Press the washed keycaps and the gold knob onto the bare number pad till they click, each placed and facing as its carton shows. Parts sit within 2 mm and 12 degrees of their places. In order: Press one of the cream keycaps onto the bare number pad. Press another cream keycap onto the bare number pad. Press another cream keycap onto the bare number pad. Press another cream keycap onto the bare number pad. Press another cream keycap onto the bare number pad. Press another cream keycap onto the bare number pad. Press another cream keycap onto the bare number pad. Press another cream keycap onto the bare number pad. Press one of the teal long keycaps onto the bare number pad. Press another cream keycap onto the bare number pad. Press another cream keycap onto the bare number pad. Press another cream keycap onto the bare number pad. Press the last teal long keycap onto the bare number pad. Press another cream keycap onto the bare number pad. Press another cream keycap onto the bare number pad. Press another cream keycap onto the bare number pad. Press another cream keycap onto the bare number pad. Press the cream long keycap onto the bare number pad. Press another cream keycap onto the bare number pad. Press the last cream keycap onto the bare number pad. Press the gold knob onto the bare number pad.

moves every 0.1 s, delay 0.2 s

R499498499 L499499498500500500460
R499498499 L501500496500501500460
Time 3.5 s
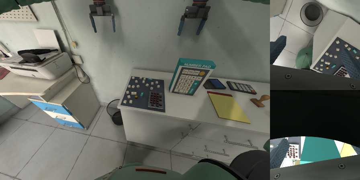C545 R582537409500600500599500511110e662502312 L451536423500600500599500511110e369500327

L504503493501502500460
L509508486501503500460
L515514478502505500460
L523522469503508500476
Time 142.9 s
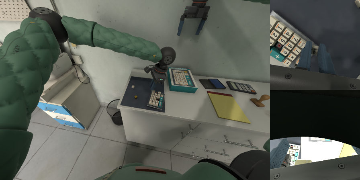C545 R581537409500600500599500511110e661502312 L528602357479598499496500600015e416516353

L508499497500519499500e509505502
L503498498
L500499498500503500500
L500499499
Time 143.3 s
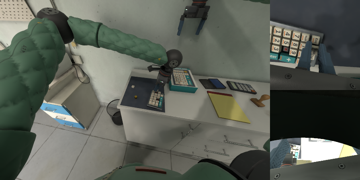C545 R581537409500600500599500511110e660502312 L534603355480598507533500594015e422517354

hold
hold
hold
L498504499
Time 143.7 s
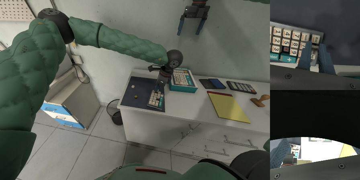C545 R581537409500600500599500511110e660502312 L534603355480598507534500594015e422517354

L498508499500499500500
L499508500
L500505500
hold
L499500498500500500510
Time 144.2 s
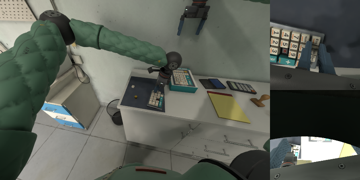C545 R581537409500600500599500511110e660502312 L534606355480598507533500594015e423519355

L499499499500500500505
L499499499
hold
hold
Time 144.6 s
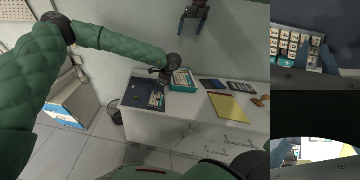C545 R581537409500600500599500511110e660502312 L534606355480598507533500594025e423519355

hold
L499498499
L499495499
L500493499500500500488
L500494499
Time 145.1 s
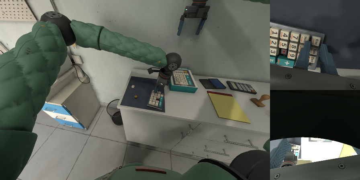C545 R581537409500600500599500511110e660502312 L534606355480598507533500594020e423519355

hold
hold
L499499499
L499504499
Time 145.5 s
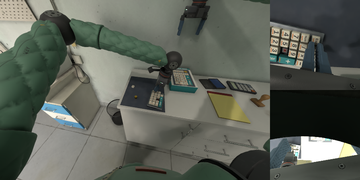C545 R581537409500600500599500511110e660502312 L534605355480598507533500594005e423519355

L499508498
L499511498
L499512499
L499513499
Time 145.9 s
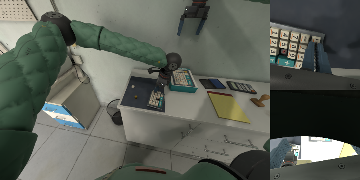C545 R581537409500600500599500511110e660502312 L534606355480598507533500594005e423519355

hold
hold
hold
L499502499
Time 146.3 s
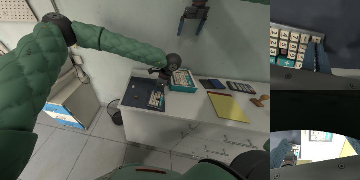C544 R582537409500600500599500511110e661502313 L534607356480598507533500594005e423520356

L498493499500500500517
L493489502500501500500
L485487506501503499500
L470491513501505499500
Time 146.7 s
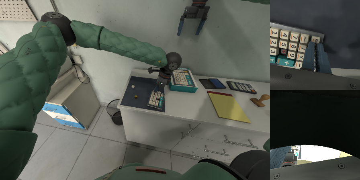C545 R582538409500600500599500511110e660502312 L533605355480598506533501594013e423519355

L456495520500506500500
L445498527500508500500e450503490
L440499531500509500500e445502486
L443501529500509500500
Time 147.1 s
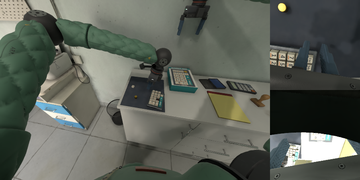C545 R581537409500600500599500511110e660502312 L520603362481598508540500592022e411518353

L449505525500508500500
L464509517500505500500
L477511511500503501500
L489508505
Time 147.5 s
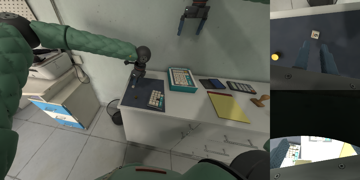C545 R582537409500600500599500511110e661502312 L499605374483598510551500586022e389519346

hold
hold
hold
L500506499
L500512499501501499500
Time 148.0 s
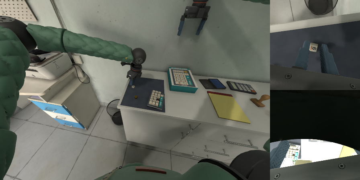C545 R582537409500600500599500511110e661502312 L494608376482598510552501585022e385522345

L500512499
L499507499500500500500
hold
L499500499500500500489
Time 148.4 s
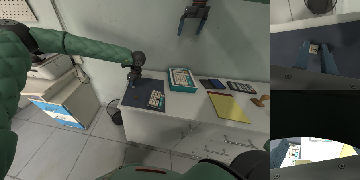C545 R582537409500600500599500511110e661502312 L495612376483598511553500585022e385524345

hold
hold
hold
hold
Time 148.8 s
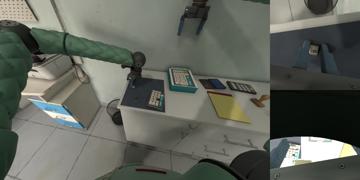C545 R582537409500600500599500511110e661502312 L495612376482598511553500585022e385525345

hold
L500498499
L500492499500500500495
L500486498
L503478494500499500500
